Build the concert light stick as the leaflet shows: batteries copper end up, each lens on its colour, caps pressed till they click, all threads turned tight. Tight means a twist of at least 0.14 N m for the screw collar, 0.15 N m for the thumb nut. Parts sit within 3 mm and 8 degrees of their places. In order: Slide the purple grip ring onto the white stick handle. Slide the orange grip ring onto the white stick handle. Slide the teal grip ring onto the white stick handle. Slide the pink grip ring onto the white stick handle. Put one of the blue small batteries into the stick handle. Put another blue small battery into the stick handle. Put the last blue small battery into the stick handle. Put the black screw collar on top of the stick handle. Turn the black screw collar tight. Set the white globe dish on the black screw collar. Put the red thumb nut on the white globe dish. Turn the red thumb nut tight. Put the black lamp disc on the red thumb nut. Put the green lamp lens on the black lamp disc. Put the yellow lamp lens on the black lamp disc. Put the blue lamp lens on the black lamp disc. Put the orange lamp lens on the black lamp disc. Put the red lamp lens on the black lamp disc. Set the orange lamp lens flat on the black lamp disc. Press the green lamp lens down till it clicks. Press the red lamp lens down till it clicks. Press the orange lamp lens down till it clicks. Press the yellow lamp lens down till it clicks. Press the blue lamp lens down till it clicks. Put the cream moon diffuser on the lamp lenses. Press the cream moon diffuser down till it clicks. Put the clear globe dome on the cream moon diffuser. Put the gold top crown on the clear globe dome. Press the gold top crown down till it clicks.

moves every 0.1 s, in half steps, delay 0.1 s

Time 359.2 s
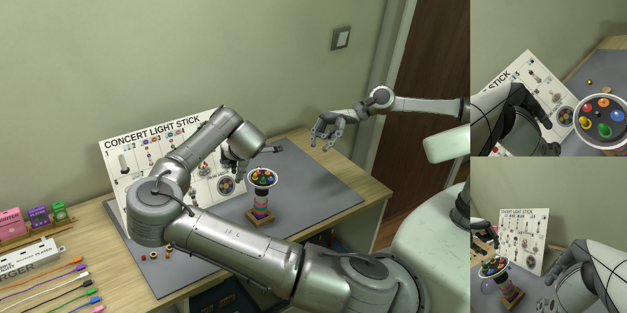C536 R571695531458571443420500560011t515531634i516571635m507547580r489543571e696659519 L504701497497600505531506405012t515469634i516429635m507453576r489457570e467643396

L439574486500494500500m500500502
L439574486501494498500m500500502r500500501
L437574486500494500500m500500502
L439572486500494500500m500500502
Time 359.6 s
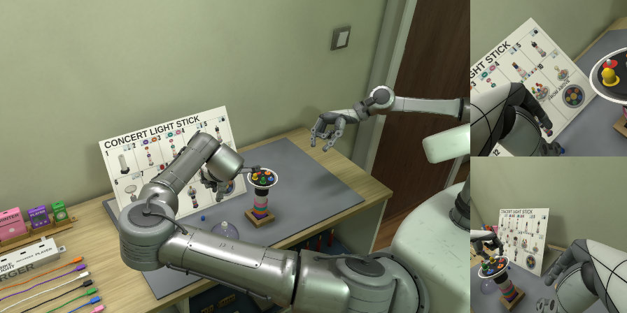C536 R571695532458571443420500560011t515531634i516571635m507547580r489543571e696659519 L490717495498600505535505406012t515469634i516429635m507453578r489457571e464652390

L446564489500494500500
L459548490500496500500
L473532491
L487514495500498500500
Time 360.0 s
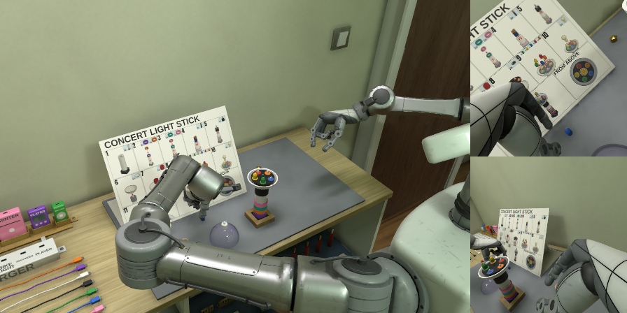C536 R571695532458571443420500560011t515531634i516571635m507547580r489543571e696659519 L479731493498600504538504408012t515469634i516429635m507453579r489457571e463659386

hold
hold
hold
hold
L510504513
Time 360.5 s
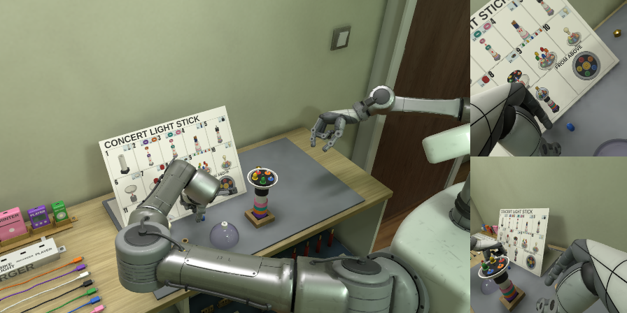C536 R571695532458571443420500560011t515531634i516571635m507547580r489543571e696659519 L477733492498600504539504408012t515469634i516429635m507453579r489457571e463660386

L518512525
L521522528
L518528525
L512530513
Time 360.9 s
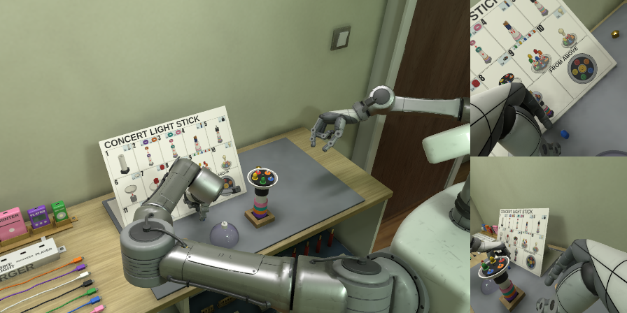C536 R571695532458571443420500560011t515531634i516571635m507547580r489543571e696659519 L480736497498600504539504408012t515469634i516429635m507453579r489457571e465663391

L504526501
hold
L501502498
L501498498
